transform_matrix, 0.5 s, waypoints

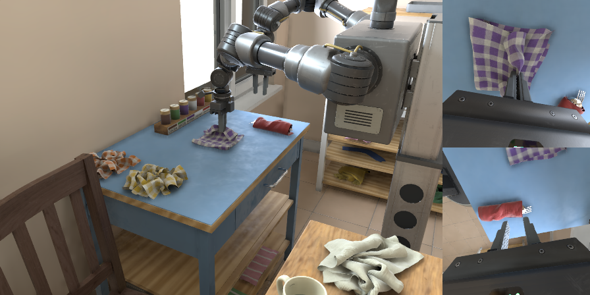R 502 -210 923, 0 0 -100, 100 1 0, 30. L 581 -39 806, -1 0 -100, 0 -100 0, 3. Base. Camera -118 1179 1385, 45 -78 -43, -87 -50 -1
right matrix: -0.006 1.000 0.001 0.502 1.000 0.006 -0.002 -0.210 -0.002 0.001 -1.000 0.923; gripper: 0.030
left matrix: 1.000 -0.004 -0.008 0.581 -0.004 -1.000 -0.001 -0.039 -0.008 0.001 -1.000 0.806; gripper: 0.003
base: 0.000 0.000 0.000

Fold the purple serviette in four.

right matrix: -0.006 1.000 0.001 0.502 1.000 0.006 -0.002 -0.209 -0.002 0.001 -1.000 0.923
left matrix: 1.000 -0.005 -0.007 0.580 -0.005 -0.995 -0.100 -0.053 -0.006 0.100 -0.995 0.785; gripper: 0.025
